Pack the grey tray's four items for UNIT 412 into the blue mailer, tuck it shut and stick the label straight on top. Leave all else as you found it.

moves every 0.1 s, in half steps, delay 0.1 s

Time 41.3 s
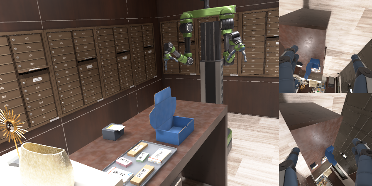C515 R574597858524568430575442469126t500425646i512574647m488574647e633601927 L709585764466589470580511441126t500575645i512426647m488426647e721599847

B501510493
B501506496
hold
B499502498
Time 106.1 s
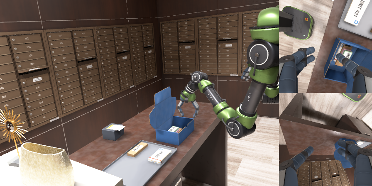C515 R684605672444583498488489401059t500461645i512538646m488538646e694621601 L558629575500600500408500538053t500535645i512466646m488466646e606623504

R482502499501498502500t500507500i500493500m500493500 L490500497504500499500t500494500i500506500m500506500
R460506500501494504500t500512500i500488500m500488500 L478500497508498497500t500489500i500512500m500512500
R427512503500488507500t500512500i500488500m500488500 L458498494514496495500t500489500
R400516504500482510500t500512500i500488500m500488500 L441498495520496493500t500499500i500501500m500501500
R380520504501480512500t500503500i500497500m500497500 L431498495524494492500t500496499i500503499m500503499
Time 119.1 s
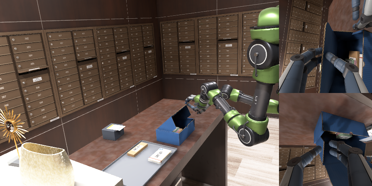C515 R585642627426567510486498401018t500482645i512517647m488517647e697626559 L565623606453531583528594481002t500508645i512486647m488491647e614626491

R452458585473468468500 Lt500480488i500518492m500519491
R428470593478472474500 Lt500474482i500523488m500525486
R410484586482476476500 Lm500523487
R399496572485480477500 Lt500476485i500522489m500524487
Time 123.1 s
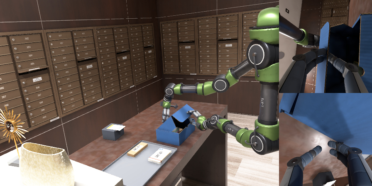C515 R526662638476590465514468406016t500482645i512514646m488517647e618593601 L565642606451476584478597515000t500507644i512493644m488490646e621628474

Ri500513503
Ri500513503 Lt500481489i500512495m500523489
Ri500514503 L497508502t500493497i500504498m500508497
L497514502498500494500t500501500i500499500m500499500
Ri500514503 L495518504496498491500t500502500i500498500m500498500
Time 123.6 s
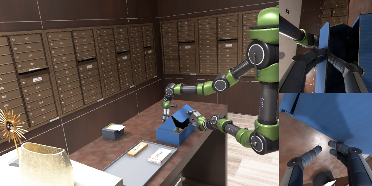C515 R526662639476591465514468406017t500482645i512516646m488517647e618593601 L565643606451477584479597514000t500508645i512492644m488489646e621628474

Ri500514503 L497520502493498488500t500503499i500497500m500498500
L497518502488496481500t500504500i500496500m500498500
Ri500511502 L498518501483494475500t500515500i500486501m500491500
L500516503481492469500t500518501i500482502m500487499
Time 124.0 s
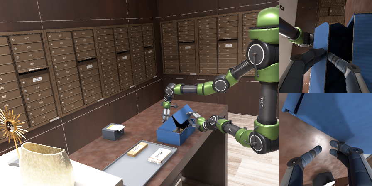C515 R526662639476591465514468407019t500482645i512519647m488517647e618593601 L565646606448484584485598510010t500512645i512488645m488481647e620628475

Ri500509502 L500516503477492467500t500514500i500487501m500488498
L500512503476494465500t500507500i500494501
Ri500508501 L498510501476494465500
Ri500507501 L498508501476494465500m500503499
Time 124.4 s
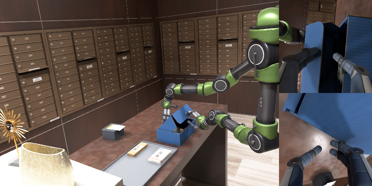C515 R527662638476591465515468407019t500482645i512520648m488517647e618593601 L565649607443504582503600497042t500528645i512473646m488464646e620628477

Ri500506501 L498504501474492467500m500507500
Ri500505501 L500502503473492465500m500509500
R504502495 L500500500473492465500m500512500
R499486498i500504501 L501496502473494465500i500499500m500512500
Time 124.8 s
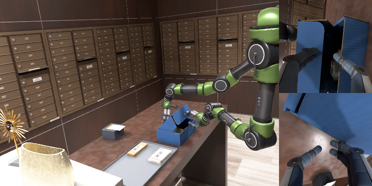C515 R527662638476591465515468407019t500482645i512520647m488517647e618593601 L565650607443526578522596484042t500528645i512474647m488464646e618628483

R494468502 L502492499474494467500m500511500
R497444500500492507500i500503501 L502490499478494471500m500509500
R509428496497484515500i500498499 L502490499483496478500
R535422483495472529500i500495499 L503492500489498486500m500503500
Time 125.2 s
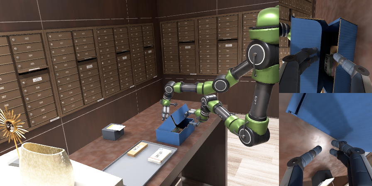C515 R526657639476590464517468407020t500482645i512523648m488517647e618593601 L565650606446546571539588473037t500528645i512473647m488476646e615627491

R557420472490462540500i500495499 Lm500501501
R574422461491456547500 Lm500499501
R577422459489454548500 Lm500497501
R572432460490458546500 Lm500496501
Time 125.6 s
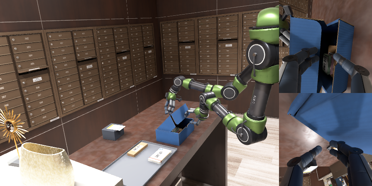C515 R534643634465582454543471415018t500482645i512518647m488517647e631606599 L565649607448551569543585470036t500528645i512473647m488477646e614626494

R565448463491464537500 Lm500496501
R554474466494476525500 Lm500496500
R545494470
R535508473498494504500 Lm500496500
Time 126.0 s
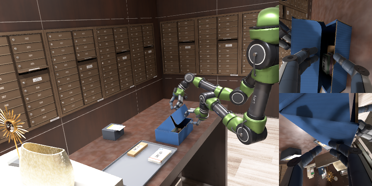C515 R546635627459572444564479426016t500482645i512515646m488517647e646616595 L565649607448551569543585470037t500528645i512473647m488475646e614626494

R525508481 L499498498m500495501
R516506488i500504501
Ri500506501 Lm500494501
Ri500507502
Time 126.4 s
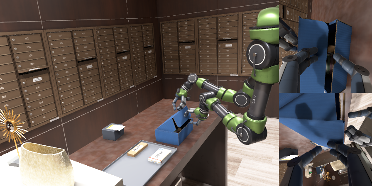C515 R549636625459571443565479427015t500482645i512513645m488517647e649618593 L565649607448551569543585470037t500528645i512473647m488474646e614626494

Ri500508502
Ri500509503 Lm500493502
Ri500509503
R502502496500498500500i500510503 L497500500498498497500
R502504496500496500500i500510503 L497500500496494495500m500493502
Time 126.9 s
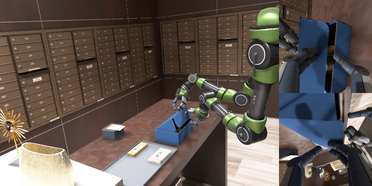C515 R549636625459571443565479427016t500482645i512514646m488517647e649618593 L565649607448551569543585470038t500528645i512473647m488473646e614626494

R504504495500492500500i500510503 L495502504494492492500m500493502
R504506495499492498500i500510503 L494502505493492490500
R504506495 L490502507491494489500m500493501
R505508494i500510502 L489502506492498486500
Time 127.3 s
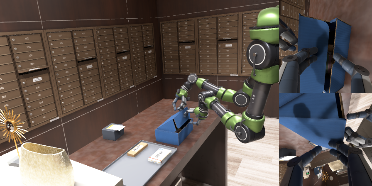C515 R549636624462571441568478430017t500482645i512516647m488517647e648617594 L564650607448557564549581468038t500528645i512473647m488473647e613625498

R507510492 L492504503493500488500
R510512493 L496508501496500491500
R511518491 L499514498m500491502
R511520491 L502520496
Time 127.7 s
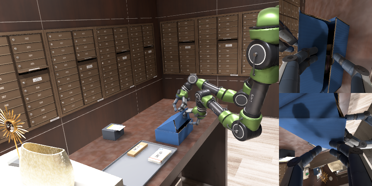C515 R550638624462571440568478430018t500482645i512517646m488517647e649618594 L564651608451561562554577466038t500528645i512473647m488474646e611624500

R511524491 L502524496
R511524491 L504524495m500490502
R510526493 L506524495
R508526491 L508524494502500503500m500490501
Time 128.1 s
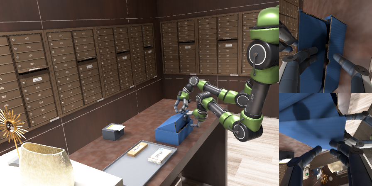C515 R552641623462571440568478430018t500482645i512518646m488517647e651619592 L565656607451562562554577466038t500528645i512473647m488473647e612625499

R505522494 L508520494m500490501
R505516494i500507502 L508514494504500505500
R502510496i500506502 Lm500490501
R502508496
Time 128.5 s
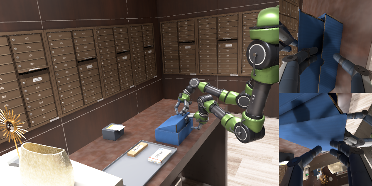C515 R553644622462571440568478430018t500482645i512519647m488517647e652619591 L566659606450560562553578467039t500528645i512473647m488472647e613625497

hold
Ri500505502
hold
Ri500504502 Lt500496500i500504500m500499501
R502508496i500503502 L500498500i500505500m500504500
R504512495 L503498498t500496500i500505500m500505500
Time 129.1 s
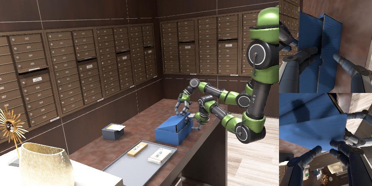C515 R553644622462571440568478430018t500482645i512519647m488517647e652620591 L566659606450560562552579467035t500526645i512474647m488473647e613626496

R505520494500498500500 L513498490t500496500i500505500m500504500
R505524494i500502501 L521494484t500498500i500501500m500500501
R505528494 L525478476t500493498i500506498m500506499
R505528494i500501501 L517458469500498503500t500484494i500513496m500513496
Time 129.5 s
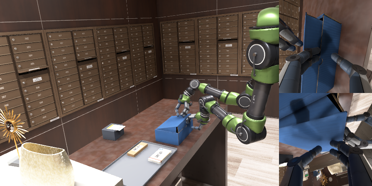C515 R553647622463571440569478431019t500482645i512519648m488517647e653620591 L568659605450560562552579467027t500522645i512479647m488478647e614626494

R505528494 L493434465499496506500t500498499i500502499m500503499
R504528495i500499500 L465416464499492508500t500493498i500506499m500506498
R502528496 L437406467499490508500t500508503i500494502m500495502
R502528496 L421408472499490508500t500506503m500496502
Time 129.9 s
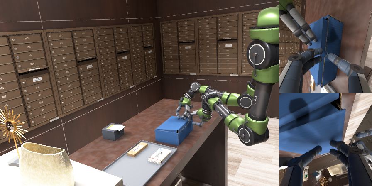C515 R554652621463571440569478431018t500482645i512519648m488517647e654621590 L566648599446558561551580468010t500513642i512486645m488486644e614626493

R502526496i500499499 L406420476500488510500i500495502
R500520497 L396434479500488510500
Ri500499499 L388448482500488510500
R502504496t500498501 L382462487500488510500
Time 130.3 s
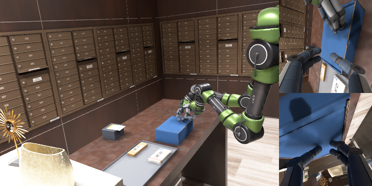C515 R554656621462571440569478431017t500483645i512518647m488517647e655621589 L552636595440556558549582471022t500520645i512481646m488482646e611625497

R505490496 L377478491500490510500
R508468494499502498500 L374488493500490510500
R520438493498506497500t500498501 L374498493500490510500
R536412488496510495500 L374502493500490510500
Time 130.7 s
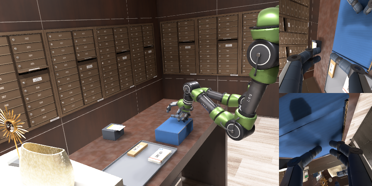C515 R555655621463571440569478431018t500482646i512517647m488517647e655621589 L531631594434552554546585473022t500520645i512481647m488481646e603623502

R552398483497512492500t500500499 L374508493500490510500
R563394480496514491500t500501500 L374510493500492510500
R558406481494514492500 L375514495500492510500
R549422485494512492500 L375516495500492510500
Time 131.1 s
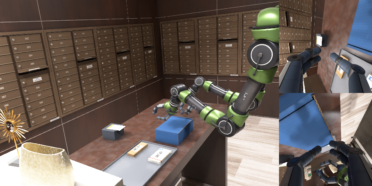C515 R562639619461571441563474427018t500482645i512517647m488517647e659623587 L509632593428549550542587476022t500520645i512481647m488481646e594619507

R530450490 L375520495500494510500
R516474495498504497500 L380520494502494509500
L397516493500494507500
L422510494
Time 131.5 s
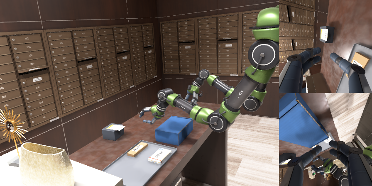C515 R568629617460571442558471424018t500482646i512517647m488517647e660623586 L487635592424544547538590477022t500520645i512481647m488481646e584613511

L456506496501498504500
hold
hold
hold
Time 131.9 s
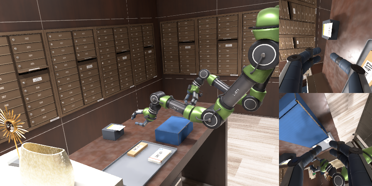C515 R568629617460571442557470424018t500482646i512517647m488517647e660623586 L477637592422542546536591479022t500520645i512481647m488481646e579610513

hold
L502498499
hold
R502500499
R503500500
hold
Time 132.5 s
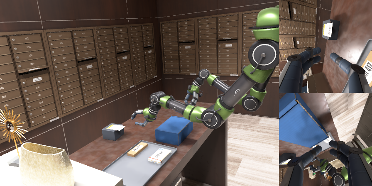C515 R568629617460571442558470424018t500482646i512517647m488517647e660623586 L477637592422542546536591479022t500520645i512481647m488481646e579610513

hold
hold
hold
B506496501
B517490502
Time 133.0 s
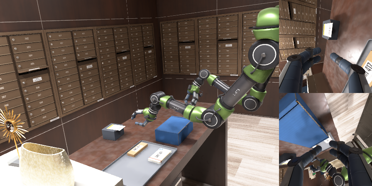C515 R568629617460571442558470424018t500482646i512517647m488517647e660623587 L477637592422542546536591479022t500520645i512481647m488481646e578610514

B530483503
B540478503
B546475504
B547474505
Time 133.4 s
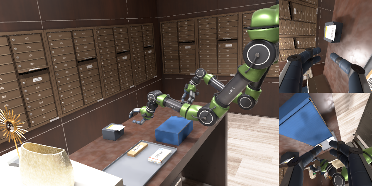C515 R562629626460571442558471424018t500482646i512517647m488517647e654623597 L471636600421542546536591479022t500520645i512481647m488481646e573610524

R502498499 B544475505
B537479503
B527485502
B515492501
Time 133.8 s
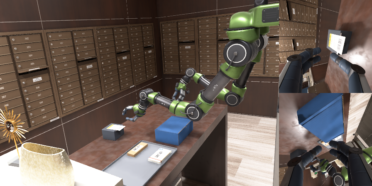C515 R550630648461571441559470425018t500482646i512517647m488517647e642623619 L459637620421542544537591479022t500520645i512481647m488481646e563610543

hold
hold
hold
hold
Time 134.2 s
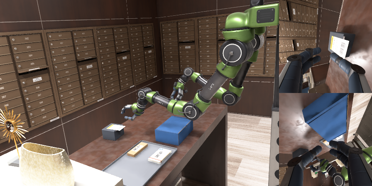C515 R549629649461571441559470425018t500482646i512517647m488517647e642623620 L458637621421542544537591480022t500520645i512481647m488481646e562610544

hold
hold
hold
hold
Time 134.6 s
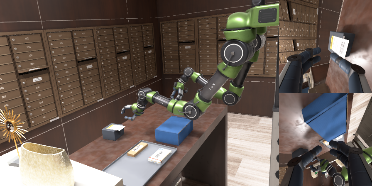C515 R549629649461571441559470425018t500482646i512517647m488517647e641623620 L458637621421542544537591479022t500520645i512481647m488481646e562610545

hold
hold
hold
hold
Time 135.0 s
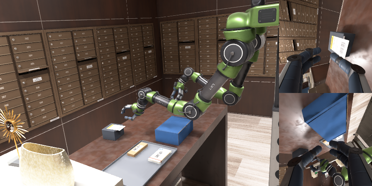C515 R549629649461571441559470425018t500482646i512517647m488517647e642623620 L458637621421542544537591480022t500520645i512481647m488481646e562610545

L502508499
L502520496
L504540492
L503552490500498500500
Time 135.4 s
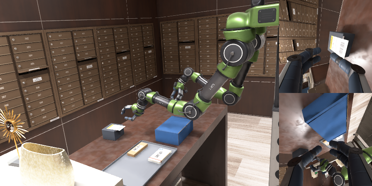C515 R549629649461571441559470425018t500482646i512517647m488517647e641623620 L458639621421542544537591479022t500520645i512481647m488481646e562610544

L501564489
L501564489
L501556492
L502540493
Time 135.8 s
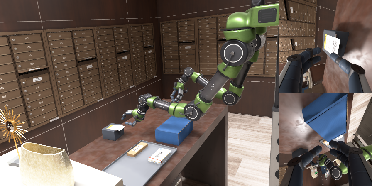C515 R549629649461571441559470425018t500482646i512517647m488517647e641623620 L458648620420542543537591480022t500520645i512481647m488481646e563611543

L502522496
hold
hold
hold
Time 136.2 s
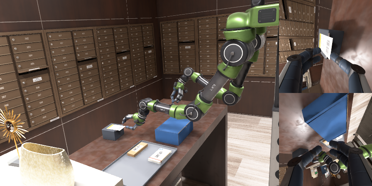C515 R549629649461571441559470425018t500482646i512517647m488517647e641623620 L458654619420542543537591480022t500520645i512481647m488481646e563611543

R502498496500502500500t500505500i500495500m500496500 L497506502
R501496494t500506500m500495500 L491516504
Rt500506500i500495500m500495500 L483528511
Rt500506500i500494500m500495500 L477534513500498500500
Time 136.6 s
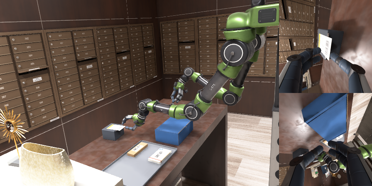C515 R549629648461571441559470425010t500487646i512514647m488514647e642623620 L457656620420542543537591480022t500520645i512481647m488481646e562611544

Rt500506500i500494500m500495500 L474530515
Rt500506500i500494500m500495500 L475522514
Ri500494500m500495500 L479510511
Rt500502499i500498499m500499499 L483504508
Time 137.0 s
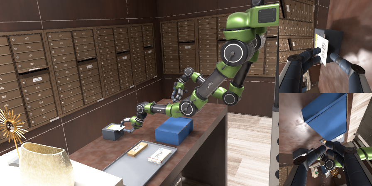C515 R549629648461571441558470425000t500493646i512507647m488508647e642623620 L453661623420542543537591480022t500520645i512481647m488481646e557606547

Rt500509496i500493497m500493497
Rt500516491i500487494m500488494
Rt500526482i500478488m500479489
Rt500520487i500483491m500483492
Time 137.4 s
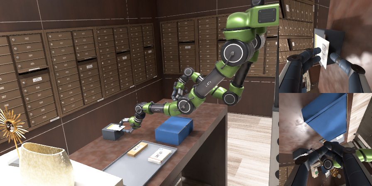C515 R549629648461571441559470425000t500498644i512503646m488504645e642623620 L451661623420542543537591480022t500520645i512481647m488481646e555603549

Rt500513492i500489494m500489495
Rt500505498i500495498m500496499 Lt500496500i500504500m500504500
Rt500499500i500501500m500501500 Lt500495500i500505500m500505500
Rt500497501i500502501m500502501 Lt500495500i500505500
Rm500502500 Lt500495500i500505500m500505500
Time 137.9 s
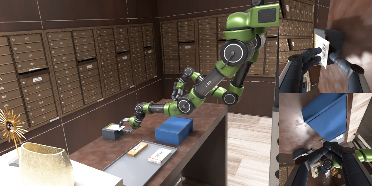C515 R549629648461571441559470425000t500499643i512503646m488504646e642623620 L451661623420542543537591480017t500517645i512483647m488484647e555603549

Ri500501500 Lt500495500i500505500m500505500
Rt500499500 Lt500495500i500505500m500505500
Lt500495500i500505500m500505500
Lt500495500i500506500m500505500
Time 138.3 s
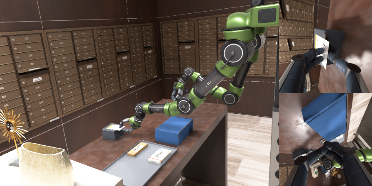C515 R549629648461571441559470425000t500497643i512504646m488505645e642623620 L451661623420542543537591480005t500512645i512489647m488489647e555603549

Lt500495500i500506500m500505500
L502496499t500497499i500502499m500502499
L502494499t500493496i500505497m500505497
L500486500t500489493i500508495m500508495
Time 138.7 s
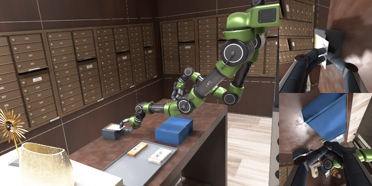C515 R549629648461571441559470425000t500497643i512504646m488505645e642623620 L451661623420542543537591480000t500508646i512492647m488492647e555603549

Rt500498501 L500476500501500502500
L498464501t500490495i500509496m500509496
Ri500501501 L496454501501500502500t500491496
L494442502502500503500
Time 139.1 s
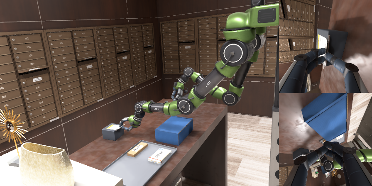C515 R549629648461571441558470425000t500497643i512504646m488505645e642623620 L450658624420542543537591480000t500506644i512493646m488493646e555603549

L492434503
Rt500499500i500501500 L500426500504500505500
L510420497
Rt500499500 L541430488501502504500
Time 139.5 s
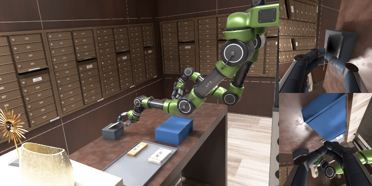C515 R549629648461571441559470425000t500497643i512504646m488505645e642623620 L449648625419540543535592481000t500506644i512493646m488493646e555604549

L572444485501502504500
L607468481
L625484482501504502500
L635496482
